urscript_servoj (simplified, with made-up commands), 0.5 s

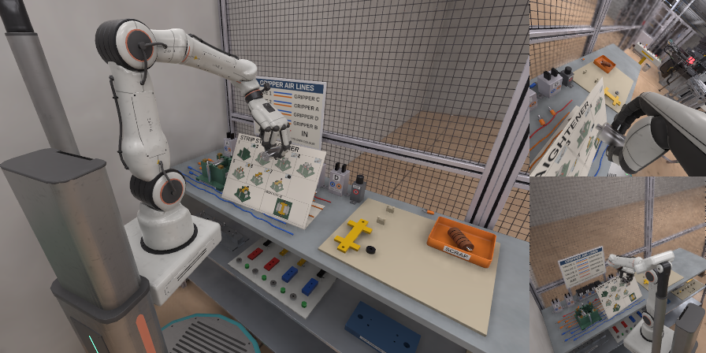R joints 10 -6 116 -61 92 78, 446 -183 268, 2 7 -100, -27 -96 -8, 31, tips 22 42 176, 34 94 177, 9 94 178, -14 60 80, -31 59 73. Torso joints 571. Base. Camera -408 -561 640, 80 39 -45, 43 -90 -2
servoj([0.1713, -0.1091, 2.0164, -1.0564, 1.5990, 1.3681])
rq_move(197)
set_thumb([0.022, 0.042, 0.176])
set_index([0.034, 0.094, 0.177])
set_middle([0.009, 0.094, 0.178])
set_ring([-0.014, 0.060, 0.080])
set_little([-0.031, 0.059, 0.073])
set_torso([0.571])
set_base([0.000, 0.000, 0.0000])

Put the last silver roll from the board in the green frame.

servoj([-0.1269, -0.0573, 1.9319, -1.0745, 1.8407, 1.5021])
rq_move(225)
set_thumb([0.027, 0.086, 0.158])
set_index([0.031, 0.073, 0.170])
set_middle([0.008, 0.071, 0.168])
set_ring([-0.014, 0.061, 0.080])
set_base([0.000, 0.000, 0.0004])
